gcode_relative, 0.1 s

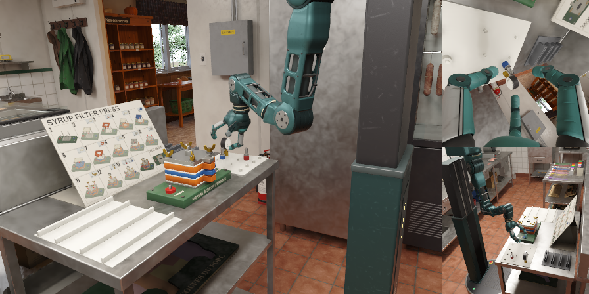R 460 -168 109, 64 -26 -72, 70 -18 69, 69, tips 0 -43 152, 37 21 152, -37 21 152. Base. Camera -231 902 435, 53 -80 -27, -84 -54 -4

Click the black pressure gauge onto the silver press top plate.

G91 G1 X5.5 Y-7.4 Z-1.0 A3.4 B-0.4 C-8.2 S69.7
